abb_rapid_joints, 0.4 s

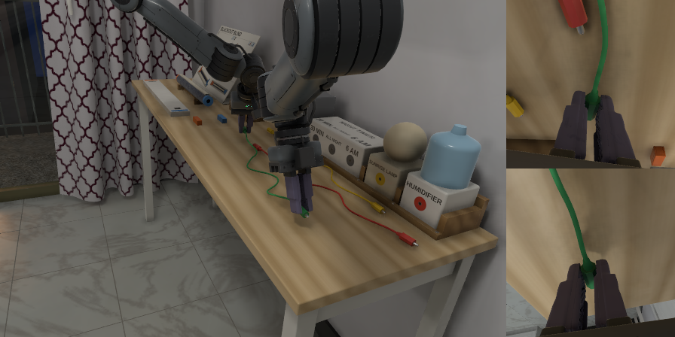R joints 1 25 -72 91 23 -90 142, 196 -154 45, 2 -40 -92, 100 -4 4, 14. L joints -13 26 -38 90 32 -69 84, 291 309 40, 15 38 -91, -95 33 -2, 14. Torso joints 653. Base. Camera -189 -661 415, 43 80 -43, 89 -44 7
T_ROB_R: MoveAbsJ [0.6,24.5,-72.2,90.9,23.0,-89.6,141.7], vmax, fine, tool0;
T_ROB_R: g_MoveTo 13.6;
T_ROB_L: MoveAbsJ [-13.1,26.3,-38.2,89.8,32.4,-69.2,84.4], vmax, fine, tool0;
T_ROB_L: g_MoveTo 13.6;
Set_torso [652.6];
Set_base [0.0,0.0,0.0];

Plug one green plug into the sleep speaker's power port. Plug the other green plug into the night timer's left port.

T_ROB_R: MoveAbsJ [10.4,22.4,-83.6,91.3,19.4,-88.2,139.7], vmax, fine, tool0;
T_ROB_R: g_MoveTo 0.4;
T_ROB_L: MoveAbsJ [-15.0,30.3,-36.4,95.3,24.0,-65.1,81.7], vmax, fine, tool0;
T_ROB_L: g_MoveTo 0.2;
Set_base [0.0,-0.1,0.0];
